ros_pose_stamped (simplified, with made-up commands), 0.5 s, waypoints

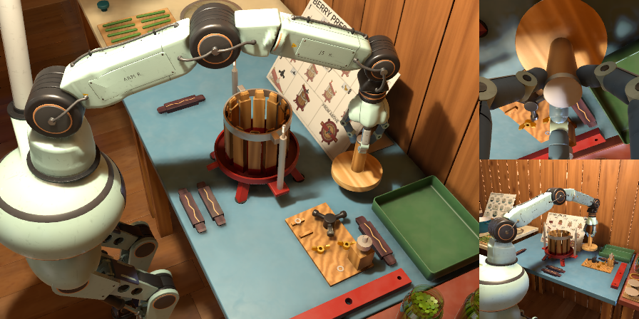R 607 -254 166, 0 0 -100, 47 -88 0, 25, tips 0 -19 145, 21 13 145, -15 8 145. Base. Camera -53 -998 1136, 28 62 -73, 91 -42 -1
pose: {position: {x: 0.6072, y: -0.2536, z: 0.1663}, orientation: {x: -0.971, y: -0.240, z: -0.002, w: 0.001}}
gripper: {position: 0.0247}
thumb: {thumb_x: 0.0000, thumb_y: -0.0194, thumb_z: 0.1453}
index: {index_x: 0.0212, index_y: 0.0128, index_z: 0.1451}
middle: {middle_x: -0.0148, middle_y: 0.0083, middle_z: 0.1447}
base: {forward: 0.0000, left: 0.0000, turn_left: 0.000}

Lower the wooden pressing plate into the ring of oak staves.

pose: {position: {x: 0.5912, y: -0.2406, z: 0.2013}, orientation: {x: -0.971, y: -0.240, z: -0.001, w: 0.001}}
gripper: {position: 0.0106}
thumb: {thumb_x: 0.0000, thumb_y: 0.0035, thumb_z: 0.1324}
index: {index_x: -0.0077, index_y: -0.0051, index_z: 0.1261}
middle: {middle_x: 0.0110, middle_y: -0.0064, middle_z: 0.1259}
base: {forward: 0.0000, left: 0.0001, turn_left: 0.000}
